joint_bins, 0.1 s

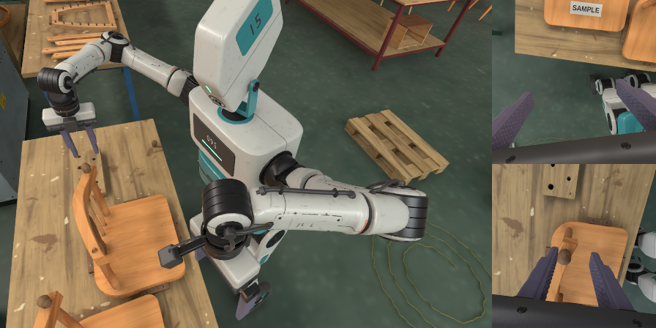R joints 118 60 -101 105 -73 99 -29, 427 -303 371, 0 0 -100, -96 28 0, 49. L joints -8 131 34 100 135 -101 30, 355 336 518, 0 0 -100, 0 -100 0, 128. Torso joints 394. Base. Camera 498 508 1111, -47 -48 -74, -78 62 9

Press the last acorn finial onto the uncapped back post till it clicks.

126 142 127 140 123 126 126 97 128 128 128 128 128 128 128 255 128 128 128 128
